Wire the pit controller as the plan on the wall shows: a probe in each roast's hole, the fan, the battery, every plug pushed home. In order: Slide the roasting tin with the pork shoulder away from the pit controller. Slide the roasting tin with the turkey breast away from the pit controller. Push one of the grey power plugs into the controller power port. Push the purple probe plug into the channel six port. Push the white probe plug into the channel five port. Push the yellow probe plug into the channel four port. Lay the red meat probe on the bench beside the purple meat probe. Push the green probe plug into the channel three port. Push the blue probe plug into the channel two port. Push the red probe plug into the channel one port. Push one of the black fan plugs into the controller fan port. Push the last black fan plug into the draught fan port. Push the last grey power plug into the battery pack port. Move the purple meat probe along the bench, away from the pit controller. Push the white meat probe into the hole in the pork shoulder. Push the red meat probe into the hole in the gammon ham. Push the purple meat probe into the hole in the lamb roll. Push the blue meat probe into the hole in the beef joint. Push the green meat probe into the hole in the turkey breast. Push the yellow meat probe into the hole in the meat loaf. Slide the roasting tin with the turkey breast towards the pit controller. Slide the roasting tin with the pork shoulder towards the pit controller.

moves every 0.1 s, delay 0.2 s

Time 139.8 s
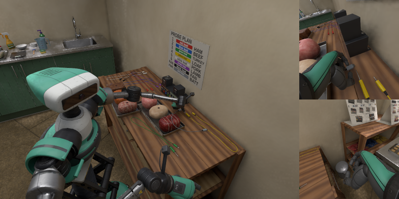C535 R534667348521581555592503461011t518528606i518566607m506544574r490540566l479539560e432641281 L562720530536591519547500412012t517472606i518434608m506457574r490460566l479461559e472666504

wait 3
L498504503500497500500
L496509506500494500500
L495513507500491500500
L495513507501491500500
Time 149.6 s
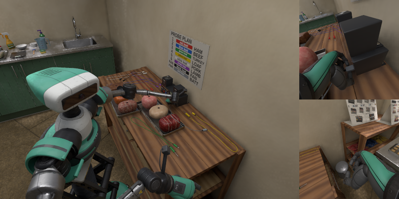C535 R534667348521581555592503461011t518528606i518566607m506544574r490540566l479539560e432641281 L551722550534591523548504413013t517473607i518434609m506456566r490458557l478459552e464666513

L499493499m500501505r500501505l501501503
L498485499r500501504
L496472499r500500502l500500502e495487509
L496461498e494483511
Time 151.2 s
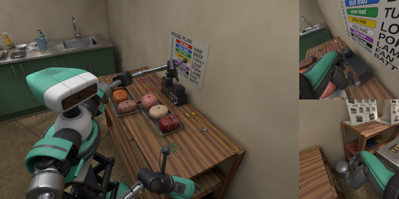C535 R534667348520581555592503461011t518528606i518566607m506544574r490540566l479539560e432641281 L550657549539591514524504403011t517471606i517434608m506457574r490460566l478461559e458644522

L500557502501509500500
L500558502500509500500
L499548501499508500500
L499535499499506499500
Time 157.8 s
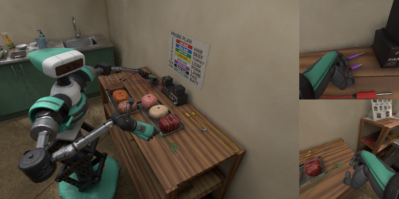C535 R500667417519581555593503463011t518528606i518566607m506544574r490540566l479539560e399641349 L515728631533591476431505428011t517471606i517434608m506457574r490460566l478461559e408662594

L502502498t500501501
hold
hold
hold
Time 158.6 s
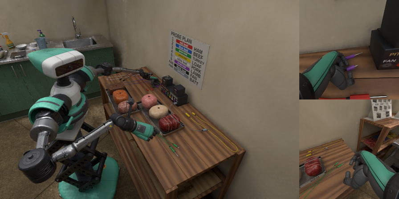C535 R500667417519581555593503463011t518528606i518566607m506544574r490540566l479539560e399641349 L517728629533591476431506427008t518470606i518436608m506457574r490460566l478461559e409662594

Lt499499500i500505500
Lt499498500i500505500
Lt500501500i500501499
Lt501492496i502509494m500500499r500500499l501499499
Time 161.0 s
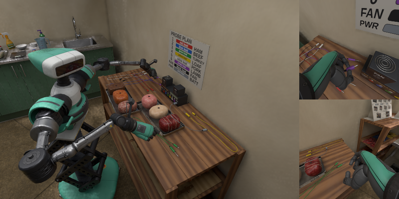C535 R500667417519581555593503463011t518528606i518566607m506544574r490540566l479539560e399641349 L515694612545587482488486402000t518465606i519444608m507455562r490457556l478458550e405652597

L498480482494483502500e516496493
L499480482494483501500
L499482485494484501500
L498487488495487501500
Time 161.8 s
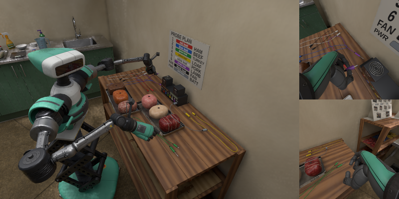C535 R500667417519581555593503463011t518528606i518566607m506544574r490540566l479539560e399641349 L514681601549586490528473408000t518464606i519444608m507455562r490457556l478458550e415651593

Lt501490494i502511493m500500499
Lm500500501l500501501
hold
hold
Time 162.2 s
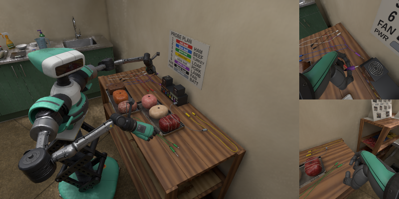C535 R500667417519581555593503463011t518528606i518566607m506544574r490540566l479539560e399641349 L514681601549586490528473408001t517465606i523444608m507454561r490457555l478457550e415651593

hold
hold
hold
Lt504489493m500501501r500500501l501500500 B501498495
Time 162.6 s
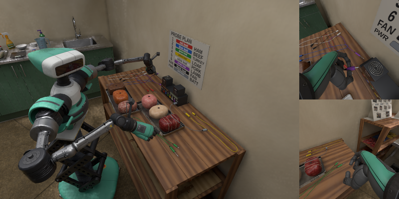C535 R500667417519581555593503463011t518528606i518566607m506544574r490540566l479539560e399641349 L514681601549587490528473408001t517465606i523444608m507454562r490457555l477458551e415651593

B505492481
B511485463
Lt503487493i498512493 B514479449
Lt503489493i498511493 B515477446
Lt503489494 B513480452
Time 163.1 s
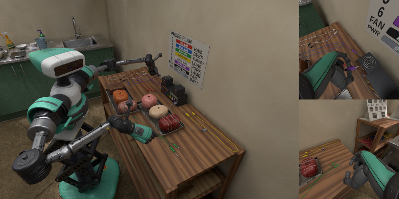C535 R498666405523581553590503456011t518528606i518566607m506544574r490540566l479539560e391641341 L524681587549586486521473406001t518465606i523444608m507455563r490457556l478458551e428651583

Li501510494 B509487468
hold
Lt501488494i502511494
L498500504499500500500t501489494i502510494
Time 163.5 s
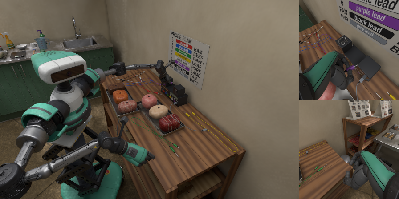C535 R494667381529581551584504446011t518528606i518566607m506544574r490540566l479539560e382641333 L541681559546587482511474404001t519465606i519444608m507455563r490457556l478458551e442651570

L500500500
hold
hold
hold
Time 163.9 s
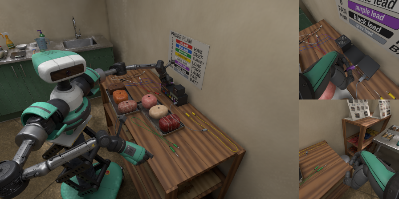C535 R494667383529581551584503446011t518528606i518566607m506544574r490540566l479539560e382641334 L541681561546587481511473404001t519465606i519444608m507455563r490457556l478458551e442651570

hold
hold
hold
hold
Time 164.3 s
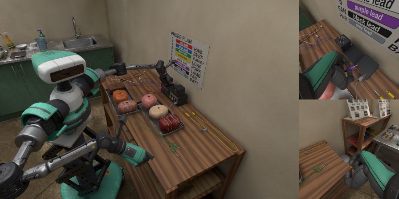C535 R494667382529581551584503446011t518528606i518566607m506544574r490540566l479539560e382641334 L541681560546587481511473404001t519465606i519444608m507455563r490457556l478458551e442651570

hold
hold
L497505497498496501500
L495511493497491503500
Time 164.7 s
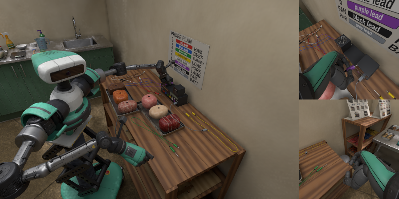C535 R494667382529581551584503446011t518528606i518566607m506544574r490540566l479539560e382641334 L541681560546587481511473404001t519465606i519444608m507455563r490457556l478458551e442651570

L493517488495487505500
L492520485494484505500
L491522485494482506500
L491523486494482506500
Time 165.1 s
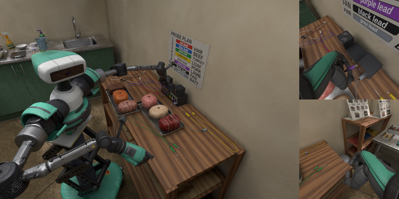C535 R494667382529581551584503446011t518528606i518566607m506544574r490540566l479539560e382641334 L539686557545588482525469408001t519465606i519444608m507455563r490457556l478458551e445653568

L492524487493483506500
L493526489493484505500
L495533491496489504500
L498538492498495502500
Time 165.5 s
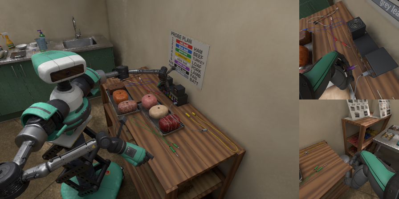C535 R494667382529581551584503446011t518528606i518566607m506544574r490540566l479539560e382641334 L535696552542589485549464421001t519465606i519444608m507455563r490457556l478458551e448657563

L500535496
L501526498t500488493i502512493
L501514500e500501500
Lt500489495i501511494
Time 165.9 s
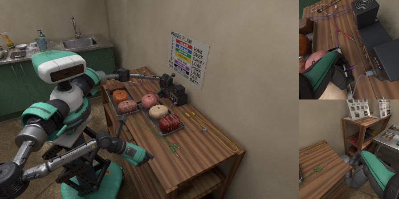C535 R494667382529581551584503446011t518528606i518566607m506544574r490540566l479539560e382641334 L534710549541590486555463425001t519465606i519444608m507455563r490457556l478458551e449661562

Lt501488493i498512492
L499499500t502489494i498511493
hold
hold
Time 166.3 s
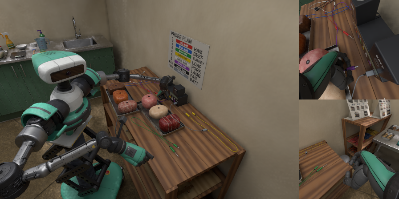C535 R494667382529581551584503446011t518528606i518566607m506544574r490540566l479539560e382641334 L535712549541590486555463425001t517465606i522444608m507455563r490457556l478458551e449661562

hold
hold
L507504503500501499500
L514508507500501497500
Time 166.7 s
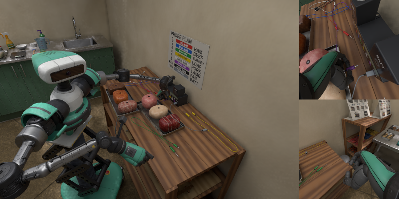C535 R494667382529581551584503446011t518528606i518566607m506544574r490540566l479539560e382641334 L534712549541590486555463425001t518465606i520444608m507455563r490457556l478458551e449661562

L517511508500502496500
L516512508500502496500t503486492i501513492
L512515506500502496500t503484490i502515490
L507518504500501496500t503481488i502517488
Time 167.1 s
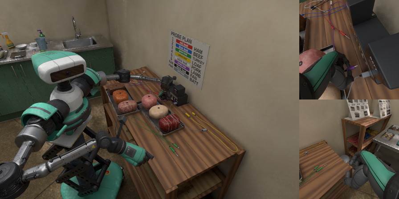C535 R494667382529581551584503446011t518528606i518566607m506544574r490540566l479539560e382641334 L540716552544589484552461424001t518465606i520444608m507455563r490457556l478458551e451662559

L505516502500501497500t503479487i503519487
L504512502500501498500t502483490i503515490m500499499r500500499
L503506502t502488493i502512493
Lt502490494i502510494
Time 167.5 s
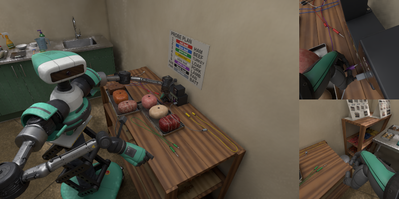C535 R494667382529581551584503446011t518528606i518566607m506544574r490540566l479539560e382641334 L543722553547587484549459423000t519465606i519444608m507455563r490457556l478458551e451664558

L500500500
hold
hold
Lt501489494i499511493m500501501
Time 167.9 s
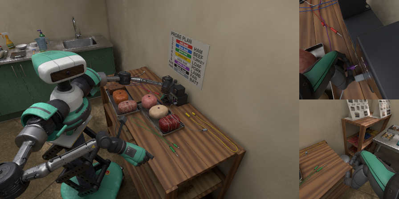C535 R494667382529581551584503446011t518528606i518566607m506544574r490540566l479539560e382641334 L544723554548586483549458423001t519465606i522444608m507454562r490457555l478458550e451665558

hold
hold
hold
Li496511492
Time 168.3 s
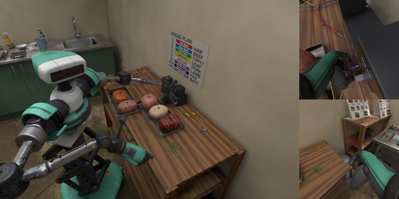C535 R494667382529581551584503446011t518528606i518566607m506544574r490540566l479539560e382641334 L544724554548586484549458423001t519466606i525445608m507455563r490457555l478458550e451665558

L500499500
L500491499501503500500
L501480498503508500500t503489494i502509495
L502467498505513500500
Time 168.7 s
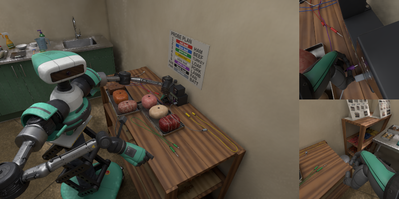C535 R494667382529581551584503446011t518528606i518566607m506544574r490540566l479539560e382641334 L544723554548586483548459423001t519465606i519444608m507455563r490457555l478458550e451664558

L503459497506516501500
L504455495507517501500t501488494i502511494
L506455492507518501500t501485492i502513492e502482502
L508456489508518500500t501483490i503515490
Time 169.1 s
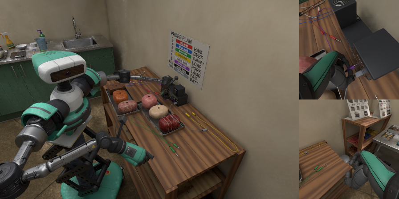C535 R494667382529581551584503446011t518528606i518566607m506544574r490540566l479539560e382641334 L545710553544588481533465413001t520465606i519444608m507455563r490457555l478458550e450660561

L511457486508518500500t501486492i502513492m500499499
L514462480507518501500t501488494i501511493
L519469474507518501500t501489494i501510494
L522481468507518500500
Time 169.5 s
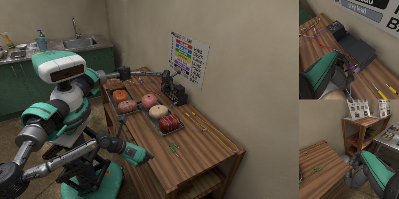C535 R494667382529581551584503446011t518528606i518566607m506544574r490540566l479539560e382641334 L548692548538590480510475404001t520465606i519444608m507455562r490457555l478458550e453653558

L525494465507517500500m500501501
L524509466507517500500t501488494i502511494
L521522470508518500500
L515534479508518500500t501486492i503513492
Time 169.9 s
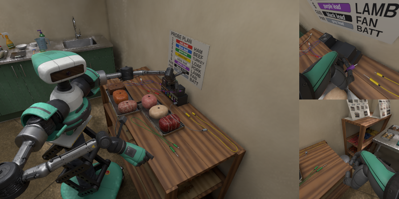C535 R494667382529581551584503446011t518528606i518566607m506544574r490540566l479539560e382641334 L557686535532593480486484402001t520465606i518444608m507455562r490457555l478458550e460652548

L509541488507518500500t502483490i504516489e499513498
L504545496507518500500t502481488i504518487e494514506
L501546499506517500500t503479486i505520485e493515508
L500548501505513500500t502477484i505521483e494517504
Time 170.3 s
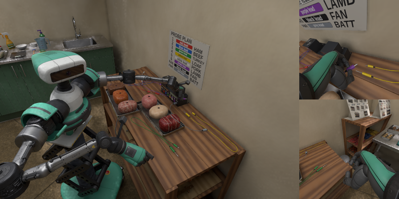C535 R494667382529581551584503446011t518528606i518566607m506544574r490540566l479539560e382641334 L562700527526595483461494408000t520465606i519444608m507455563r490457555l478458550e461657545

L500549500503508499500e496517500
L500541500t502477484
L499530500
L499518500
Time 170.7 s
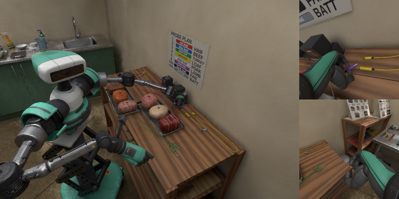C535 R494667382529581551584503446011t518528606i518566607m506544574r490540566l479539560e382641334 L562719527523596485447500415000t520465606i519444608m507455563r490457555l478458550e459663545

L499514500t502480487i505519486
L500509500t501484490i504516489m500499498r500499499l500499499
Lt500488493i502512492
Lt500490494i502510493
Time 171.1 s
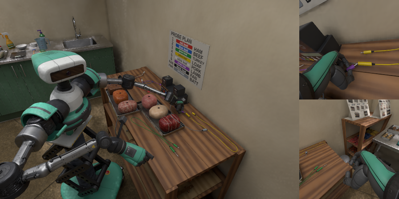C535 R494667382529581551584503446011t518528606i518566607m506544574r490540566l479539560e382641334 L562727527524596485447500415000t520465606i519444608m507455563r490457555l478458550e459666544

Lm500500501l501501501
Li500511493r500501501
hold
hold
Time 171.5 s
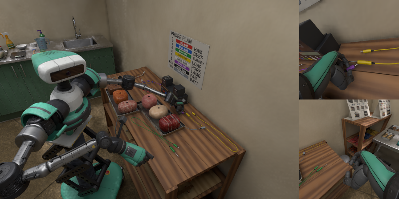C535 R494667382529581551584503446011t518528606i518566607m506544574r490540566l479539560e382641334 L562728527524596485447500415001t519465606i519444608m507454562r490456555l478458550e459666544

Lt501492496i502509496
Lt500497498i500503498
Lt500501500i499500500
Lt500501500i499499500
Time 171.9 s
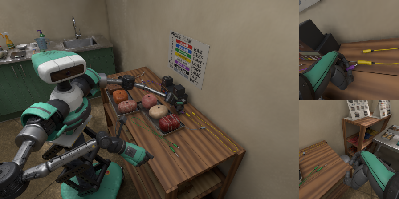C535 R494667382529581551584503446011t518528606i518566607m506544574r490540566l479539560e382641334 L562728527524596485447500415001t519465606i519444608m507454562r490457556l478458551e459666544

Lt500502500i500498500
Lt500503500i500498499
Lt500506501i499494499m500500501r500500501l500500501
Lt499506500i499493499m500501505r500500503l500501503
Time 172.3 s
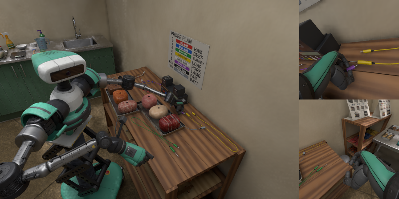C535 R494667382529581551584503446011t518528606i518566607m506544574r490540566l479539560e382641334 L562728527524596485447500415004t519467606i518441608m507454562r490457556l478458551e459666544

Lt499502500i499495500m500501506r500501503
Lm500500506r500502506l501502506
L500499500t499499500m500500506r500501503l500501504
L499494500m500501505l500500503
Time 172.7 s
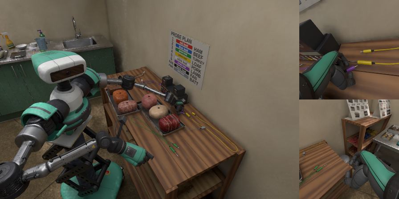C535 R494667382529581551584503446011t518528606i518566607m506544574r490540566l479539560e382641334 L562728527524596485447500415012t518472606i517435607m507455567r490458559l478459553e459666544

L499488500m500501504r500500502l500500502
L500481500500500501500
L499475498500500500500
L498470496498500496500r500500502l501500501
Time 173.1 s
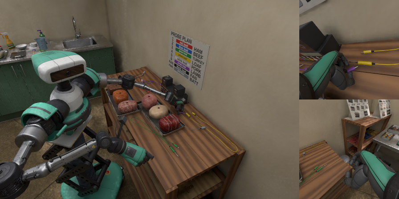C535 R494667382529581551584503446011t518528606i518566607m506544574r490540566l479539560e382641334 L562725527524596485447500415011t517472606i517435608m507456573r490459562l478460558e459664545

L496471493495500492500
L497484491494500491500
L497502490495500494500r500501501
L498515493498500497500
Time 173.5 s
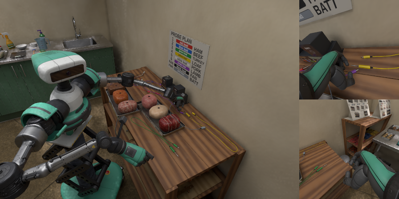C535 R494667382529581551584503446011t518528606i518566607m506544574r490540566l479539560e382641334 L562713524530593481447500415011t517472606i517435608m507456574r490459565l479460559e457662551

L500518496r500501501
L500513499
hold
hold
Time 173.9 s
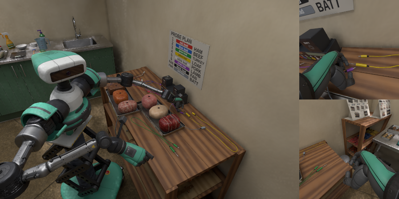C535 R494667382529581551584503446011t518528606i518566607m506544574r490540566l479539560e382641334 L561719522534592479447500415011t517472606i517435608m507456574r490460566l479460559e456665550

hold
L501508505e499499501
L502516510e499501501
L502519511
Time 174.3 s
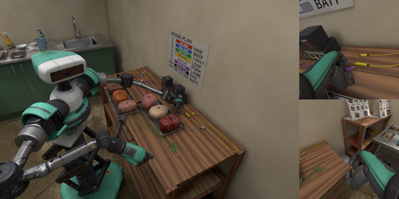C535 R494667382529581551584503446011t518528606i518566607m506544574r490540566l479539560e382641334 L561719522534592479447500415011t517472606i517435608m507456574r490460566l479460559e456665550

L501518508499500499500
L500515504
L499512502
L500506500
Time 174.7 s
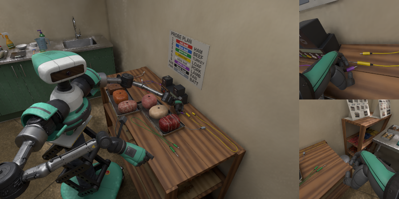C535 R494667382529581551584503446011t518528606i518566607m506544574r490540566l479539560e382641334 L562727526535591478447500415011t517472606i517435608m507456574r490460566l479460559e455667550

Ll500501501
hold
hold
Lt500500501i500499501
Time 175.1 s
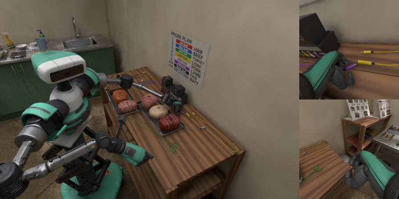C535 R493667382529581551584503446011t518528606i518566607m506544574r490540566l479539560e382641334 L562729526535591478447500415011t517472606i517435607m507456574r490460566l479461560e455668550

Lt500498501i500502501
Lt500495501i500504501
L500503500t500495500i500505500
Li501505500
Li501505500
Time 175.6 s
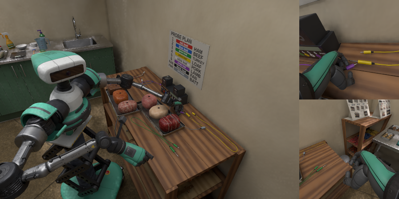C535 R493667382529581551584503446011t518528606i518566607m506544574r490540566l479539560e382641334 L562728526535591478447500415007t518469607i518437608m507456574r490460566l479461560e455668550

Li501505500
Lt499498500i500505500
Lt500497498i500505498l500499499
Lt501486493i502513492m500500498r500500498l500499498
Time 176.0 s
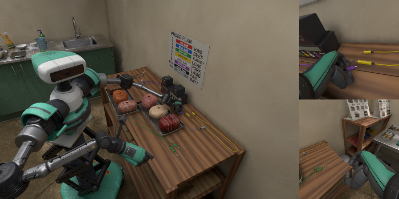C535 R493667382529581551584503446011t518528606i518566607m506544574r490540566l479539560e382641334 L562729526535591478447500415003t518467606i519442608m507456574r490460566l479461560e455668550

Lt503477486i505521485m500500497r500500497l501500497
Lt503476485i504522484m500500497l501500497
L500497500m500500497r500500497
L499491501t503476484m500500497r500500497l500500498
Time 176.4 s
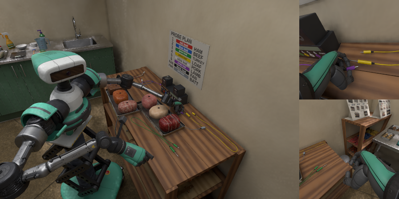C535 R493667382529581551584503446011t518528606i518566607m506544574r490540566l479539560e382641334 L562729526535591478447500415000t518465605i521444607m507456571r490460564l479461558e455668550

L500483500500500501500t503477486i504521486m500500497l500500498
L500477500t503481489i504518489m500500497r500500497l500500498
L500476500t503485492i503515492m500500497l500499498
L499479500501499500500t502488494i502512494m500500497r500499497l500499498
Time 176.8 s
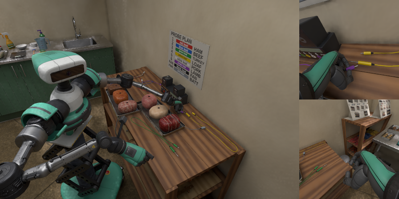C535 R494667382529581551584503446011t518528606i518566607m506544574r490540566l479539560e382641334 L562724526534591478447499415000t517464606i519444608m507456568r491460561l479461555e455666551

L500487500m500500497l500499498
Li502512493r499499498l500499498
hold
Lm500499499r499499499l500499499
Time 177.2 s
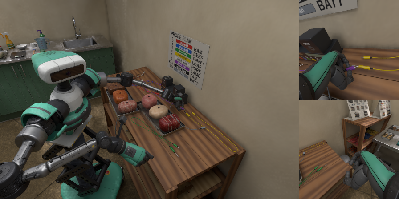C535 R494667382529581551584503446011t518528606i518566607m506544574r490540566l479539560e382641334 L562717526534592479448500415000t517465607i520444608m507456564r491459558l479459552e455664552

hold
L499498500
L499490501498496501500t503487493r500498499
L498480502496492501500
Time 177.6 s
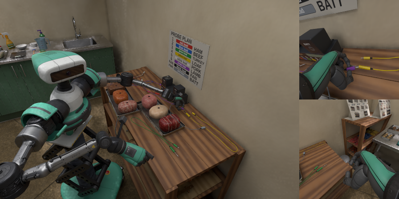C535 R494667382529581551584503446011t518528606i518566607m506544574r490540566l479539560e382641334 L562717526534592479448500415001t517465607i522444608m507455563r490459556l478458551e455664552

L497470502495487501500e504487498
L495463503494484502500
L494459504493482502500t503486492i499513492
L493459506493482502500t504483490i500515490
